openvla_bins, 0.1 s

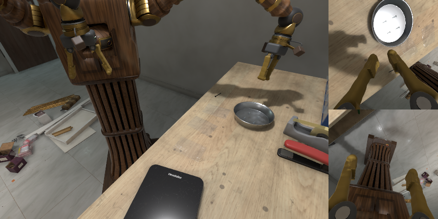R -237 -120 571, 6 79 61, -99 13 -6, 100. L 400 -133 708, -20 89 42, -78 12 -62, 20. Camera 499, -6 -79 -61

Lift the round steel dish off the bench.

128 128 128 128 128 128 255 128 143 134 126 119 126 50
